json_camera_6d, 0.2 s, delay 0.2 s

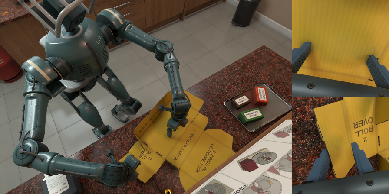R -48 305 753, 26 29 92, 57 -82 10, 41. L 151 151 891, 5 55 83, 62 -67 41, 103. Base. Camera 849, -5 -55 -84
{"right": {"position": [-0.048, 0.305, 0.753], "rotation": [-0.783, -0.496, 0.374, 0.565, -0.819, 0.097], "gripper": 0.041}, "left": {"position": [0.151, 0.151, 0.891], "rotation": [-0.783, -0.498, 0.373, 0.620, -0.671, 0.405], "gripper": 0.103}, "base": [0.000, 0.000, 0.000]}

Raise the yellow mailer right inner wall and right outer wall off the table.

{"right": {"position": [-0.014, 0.228, 0.713], "rotation": [-0.783, -0.502, 0.366, 0.549, -0.835, 0.030], "gripper": 0.039}, "left": {"position": [0.153, 0.163, 0.908], "rotation": [-0.783, -0.500, 0.371, 0.621, -0.666, 0.413], "gripper": 0.104}, "base": [0.000, 0.000, 0.000]}
